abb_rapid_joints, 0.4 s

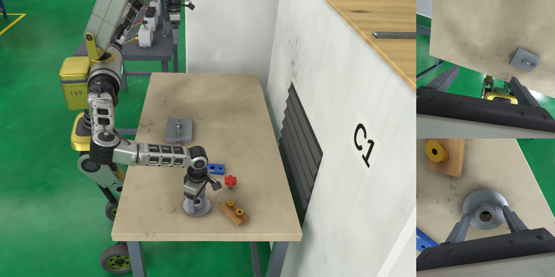R joints 92 88 -106 92 -90 76 -142, 360 -520 881, 0 0 -100, -57 -83 0, 70. L joints 141 51 -105 103 -53 107 -126, 354 231 1206, 0 0 -100, 0 -100 0, 110. Torso joints 410. Base. Camera 244 -1372 1820, 14 78 -60, 99 -16 2
T_ROB_R: MoveAbsJ [92.5,87.9,-106.4,91.6,-90.0,76.3,-141.9], vmax, fine, tool0;
T_ROB_R: g_MoveTo 70.4;
T_ROB_L: MoveAbsJ [141.2,50.9,-105.1,103.3,-53.0,107.1,-126.1], vmax, fine, tool0;
T_ROB_L: g_MoveTo 110.0;
Set_torso [409.6];
Set_base [0.0,0.0,0.0];

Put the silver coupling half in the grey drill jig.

T_ROB_R: MoveAbsJ [92.1,87.7,-106.6,91.4,-90.0,75.6,-142.0], vmax, fine, tool0;
T_ROB_R: g_MoveTo 30.4;
